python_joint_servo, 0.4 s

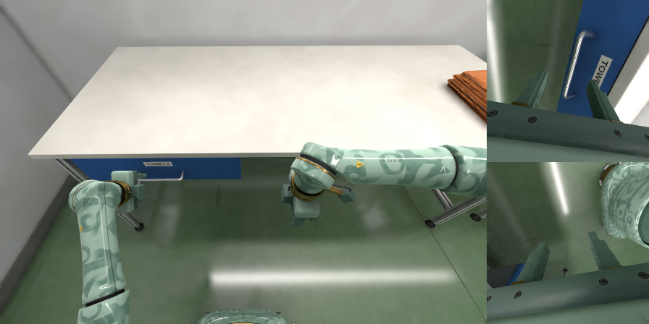R joints 78 38 -95 119 -146 98 144, 390 -134 815, 3 0 -100, -100 1 -3, 60. L joints 9 -4 18 110 33 -85 -85, 499 323 757, 62 0 -79, 79 1 62, 60. Torso joints 293. Base. Head 0 52. Camera 159 0 1321, 62 0 -79, 0 -100 0
right.servo_j([1.357, 0.670, -1.662, 2.070, -2.540, 1.715, 2.506])
right.gripper.move(0.060)
left.servo_j([0.154, -0.072, 0.322, 1.913, 0.579, -1.488, -1.477])
left.gripper.move(0.060)
torso.move(0.293)
base.move(0.000, 0.000, 0.000)
head.move(-0.001, 0.908)

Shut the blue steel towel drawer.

left.servo_j([0.128, -0.102, 0.350, 2.159, 0.739, -1.944, -1.289])
head.move(-0.003, 0.908)
